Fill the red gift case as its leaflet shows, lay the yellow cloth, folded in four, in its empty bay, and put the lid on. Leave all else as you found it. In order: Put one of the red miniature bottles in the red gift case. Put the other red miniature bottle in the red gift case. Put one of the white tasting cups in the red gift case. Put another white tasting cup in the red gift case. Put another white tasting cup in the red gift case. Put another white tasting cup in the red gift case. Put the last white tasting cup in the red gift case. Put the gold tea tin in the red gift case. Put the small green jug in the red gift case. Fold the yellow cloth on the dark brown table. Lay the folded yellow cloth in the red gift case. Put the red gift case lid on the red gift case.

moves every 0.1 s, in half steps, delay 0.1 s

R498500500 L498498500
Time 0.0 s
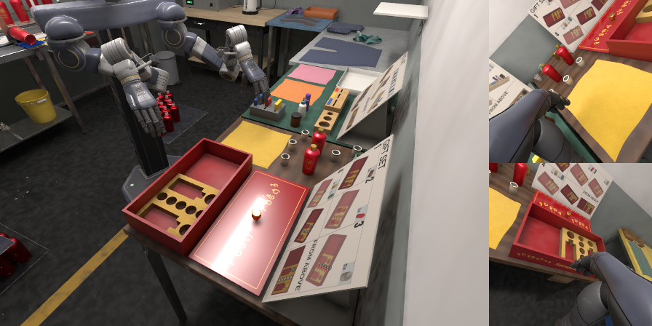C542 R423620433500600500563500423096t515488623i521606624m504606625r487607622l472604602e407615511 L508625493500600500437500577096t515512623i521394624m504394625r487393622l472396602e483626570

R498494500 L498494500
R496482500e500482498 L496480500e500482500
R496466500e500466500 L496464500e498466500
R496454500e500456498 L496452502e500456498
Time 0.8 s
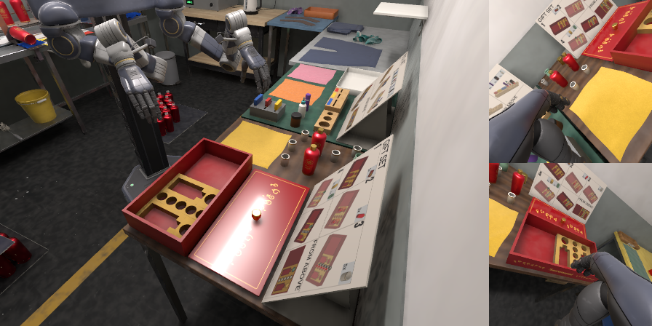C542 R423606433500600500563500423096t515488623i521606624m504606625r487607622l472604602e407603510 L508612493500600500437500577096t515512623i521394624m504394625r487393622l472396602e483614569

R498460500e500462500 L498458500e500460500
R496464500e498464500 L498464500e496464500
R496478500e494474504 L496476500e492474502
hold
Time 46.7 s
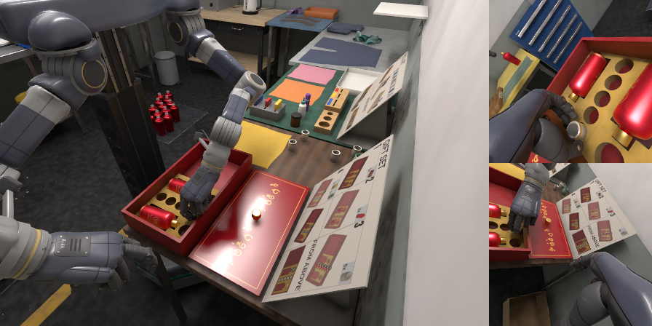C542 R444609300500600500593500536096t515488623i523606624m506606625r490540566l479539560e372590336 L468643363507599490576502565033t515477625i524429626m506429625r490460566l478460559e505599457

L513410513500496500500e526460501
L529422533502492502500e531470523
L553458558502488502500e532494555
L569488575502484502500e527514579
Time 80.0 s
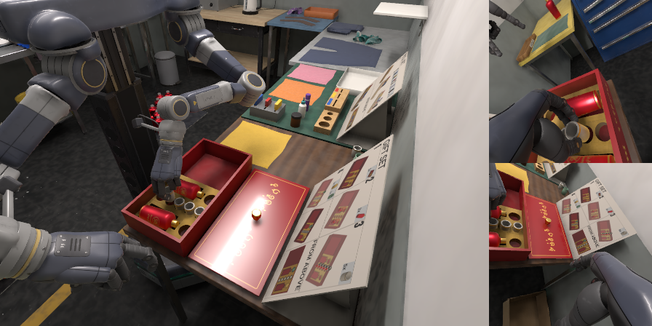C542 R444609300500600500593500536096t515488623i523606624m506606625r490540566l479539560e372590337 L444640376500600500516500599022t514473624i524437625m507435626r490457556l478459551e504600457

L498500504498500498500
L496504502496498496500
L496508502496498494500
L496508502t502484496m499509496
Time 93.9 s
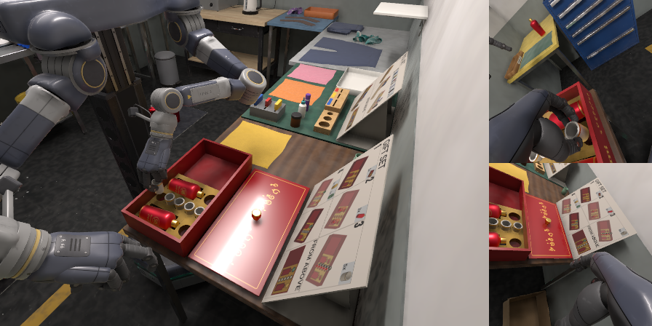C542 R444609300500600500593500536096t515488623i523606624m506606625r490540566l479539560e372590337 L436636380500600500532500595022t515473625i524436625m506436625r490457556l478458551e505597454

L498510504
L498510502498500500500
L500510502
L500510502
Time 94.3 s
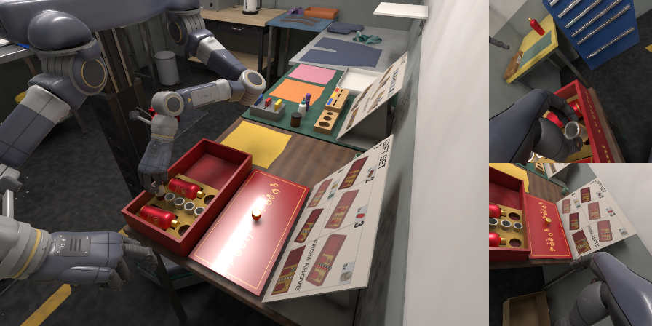C542 R444609300500600500593500536096t515488623i523606624m506606625r490540566l479539560e372590337 L436639380500600499532501595022t515473625i524436625m506436625r490457556l478458551e504598455

L498510504
L498510504
L500510502498500500500
L500510502
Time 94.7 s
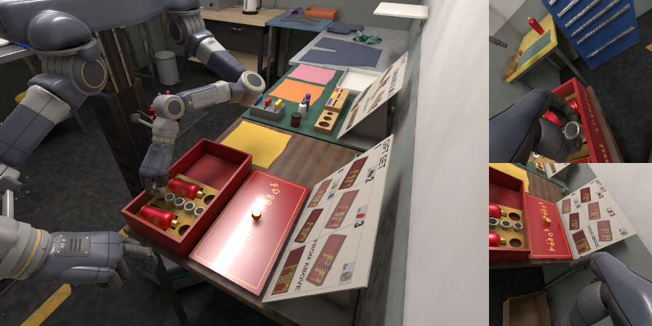C542 R444609300500600500593500536096t515488623i523606624m506606625r490540566l479539560e372590337 L435641380500600499532501595022t515473625i524436625m506436625r490457556l478458551e504600456

L500510502
L500510502
L498510502
L498510504
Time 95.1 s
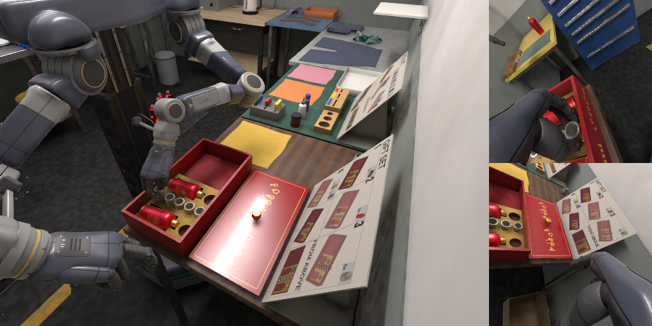C542 R444609300500600500593500536096t515488623i523606624m506606625r490540566l479539560e372590337 L436644380500600498532501595022t515473625i524436625m506436625r490457556l478458551e503601457

L498510504
L500510502
L500510502
L500510502
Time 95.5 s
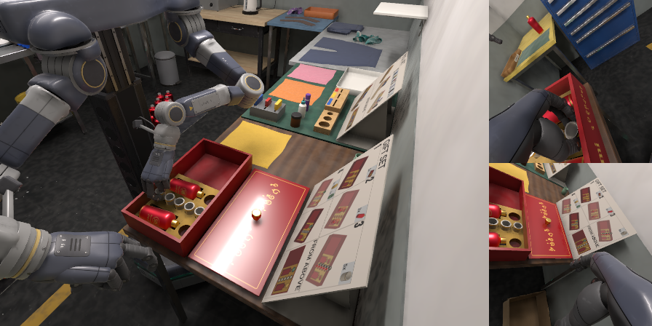C542 R444609300500600500593500536096t515488623i523606624m506606625r490540566l479539560e372590336 L436646380500600498532501595022t515473625i524436625m506436625r490457556l478458551e503602458

L500508502t501491498i499503499m501505498
L498504504t500497499i500501499m500502499
Lt500501500i500499500m500499500
Lt500502500i500498500m499498500
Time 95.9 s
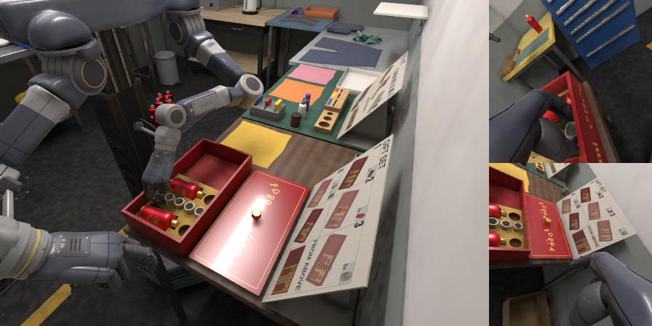C542 R444609300500600500593500536096t515488623i523606624m506606625r490540566l479539560e372590336 L435648380500600498532502595023t515474625i524436625m506435625r490457556l478458551e503603458

L500500502t500503500i500497500m500497500
Lt500504500i500496500m500496500
Li500496500m500496500r500502504l501502502
Lt500501500m500498500r500501504l500501503
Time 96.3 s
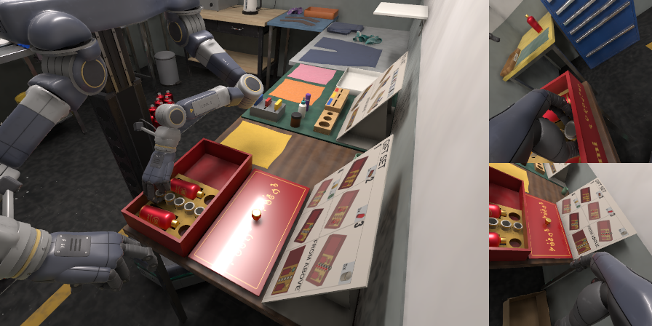C542 R444609300500600500593500536096t515488623i523606624m506606625r490540566l479539560e372590336 L436648380500600498532501595032t515478625i524431625m506430625r490458557l478459552e503603458

Lr500502507l500502506
hold
Lm501500500r500500504l500500503
Lr500500502l501500502
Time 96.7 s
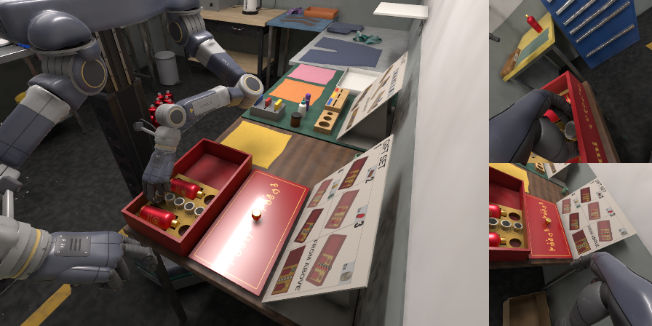C542 R444609300500600500593500536096t515488623i523606624m506606625r490540566l479539560e372590336 L436648380500600498532501595033t515478625i524430625m506430625r490459564l478460558e503603458

Lr500500502
L498494502
L498468502t500499500r500500501l500500501e507480488
L504440504t500503500i500496500m500496500e513468483
L528426507500494500500t500509500i500490500m500490500e522466497
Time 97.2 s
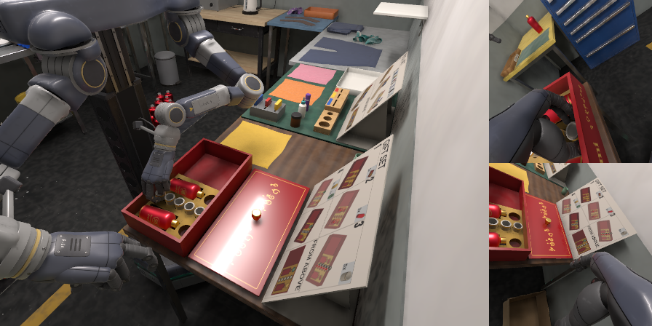C542 R444609300500600500593500536096t515488623i523606624m506606625r490540566l479539560e372590336 L436643380500600498532502595033t515477625i524430625m507429625r490460566l479461559e504600457

L556426510500488500500e533468517
L581440513498484500500e538474536
L597454514498482500500
L601460514498480500500
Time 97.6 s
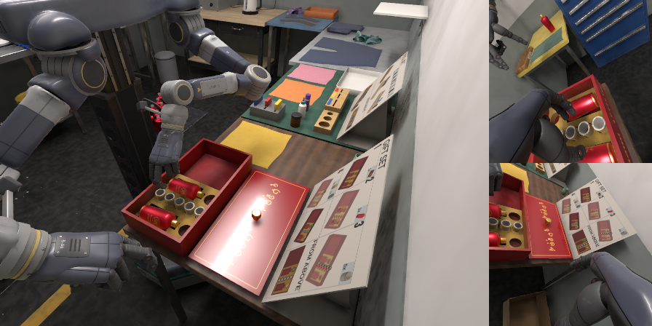C542 R444610300500600500593500536096t515488623i523606624m506606625r490540566l479539560e372590336 L447630382500600497524502597050t515486625i524420625m507420625r490460566l478461559e510595461

L601462514500480498500
L601462514500480498500e526480551
L603464514498480500500e524480555
L603466516498480500500e520482553
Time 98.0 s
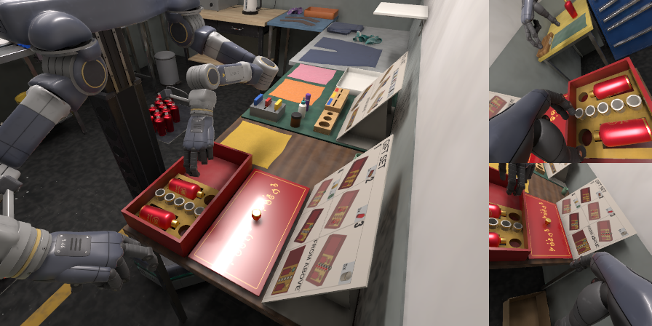C542 R444609300500600500593500536096t515488623i523606624m506606625r490540566l479539560e372590337 L472620385501600496507504600051t515486625i524420625m507420625r490460566l478461559e518591477

L603470516498478498500e516486549
L605472513498478498500
L605474513498480500500
L605474513498480500500
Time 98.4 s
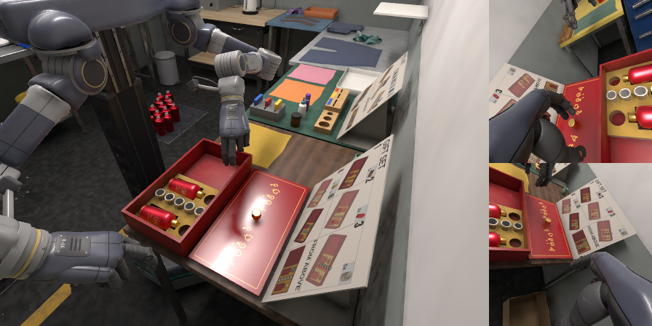C542 R444609300500600500593500536096t515488623i523606624m506606625r490540566l479539560e372590337 L496614387502600495491505599051t515486625i524420625m507420625r490460566l478461559e520588487

L605478515498478498500e507484530
L607482515498478498500e507484526
L607482515498478500500e505486520
L607484515498478500500e505486514
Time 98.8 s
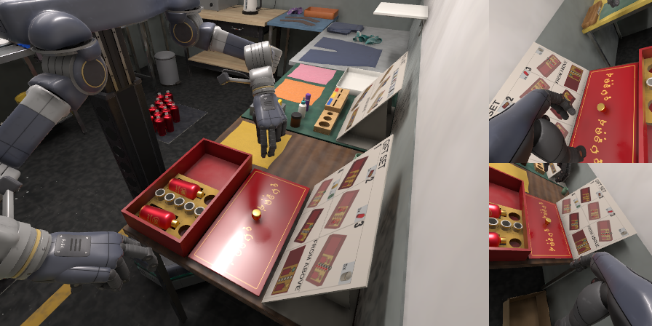C542 R444610300500600500593500536096t515488623i523606624m506606625r490540566l479539560e372590337 L517610390503600494477506597051t515486625i524420625m507420625r490460566l478461559e522586492

L607488513498478498500
L607492513498478498500
L607492515498478498500
L607496515498478498500e504486498
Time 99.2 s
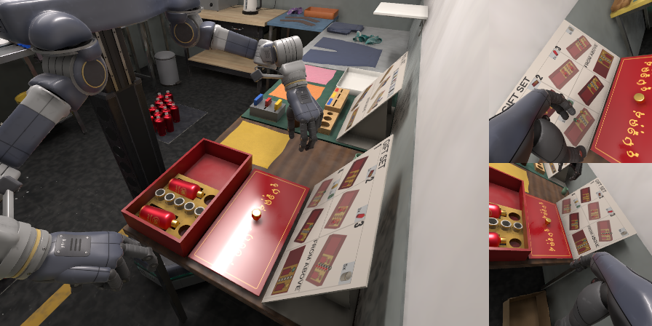C542 R444609300500600500593500536096t515488623i523606624m506606625r490540566l479539560e372590337 L544607393504600493459508591051t515486625i524420625m507420625r490460566l478461559e522583494

L607498515496478500500e504486494
L607498515496478500500e503486486
L605502515498480498500e505484476
L601516514498480498500e503490472
